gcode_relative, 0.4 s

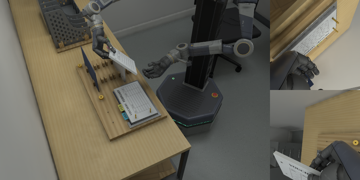R 660 -195 1076, 8 98 -19, 73 -19 -65, 4, tips 14 36 124, 20 55 125, 4 54 125, -12 53 121, -27 51 109. L 533 -75 926, 76 -43 49, -50 11 86, 30, tips 15 -24 124, 21 -70 125, 4 -70 125, -13 -70 122, -27 -73 110. Base. Camera 1349 390 1843, -54 -37 -75, -53 85 -3

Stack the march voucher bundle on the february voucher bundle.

T1 G91 G1 X3.2 Y9.5 Z-3.1 A4.0 B1.3 C0.6 S0.0
T2 G91 G1 X3.9 Y-7.8 Z14.3 A0.2 B-10.2 C-4.4 S30.6
